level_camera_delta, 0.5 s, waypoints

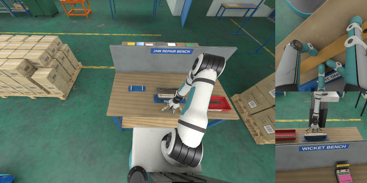R 343 942 431, -1 100 -1, 3 1 100, 32, tips 0 -27 133, 103 -34 137, 12 19 132, -12 19 132, -106 -34 135. Base. Camera 944, 0 83 56, 100 0 0

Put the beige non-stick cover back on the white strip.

R501456501501500499486t500507496i497501503m498495497r502494497l506502505 B500499500
